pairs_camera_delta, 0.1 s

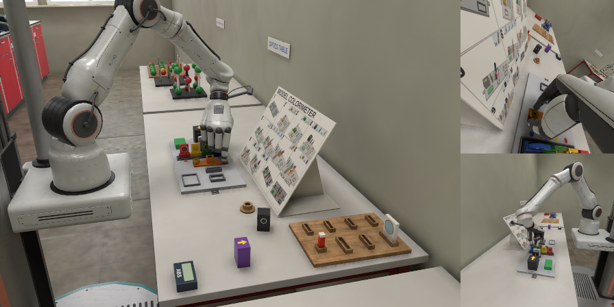R -22 6 1375, 0 92 40, -4 40 -92, 13, tips 21 42 176, 22 89 178, 10 62 98, -14 58 88, -31 58 79. Base. Camera 592, -1 -92 -40

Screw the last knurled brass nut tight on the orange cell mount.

position x=+0 y=+0 z=+0 grip=-1 thumb thumb_x=-11 thumb_y=+1 thumb_z=+0 index index_x=+11 index_y=-1 index_z=+0 middle middle_x=+0 middle_y=+0 middle_z=+0 ring ring_x=+0 ring_y=+0 ring_z=-1 little little_x=+0 little_y=+0 little_z=+0 | base forward=+0 left=+0 turn_left=+0.0
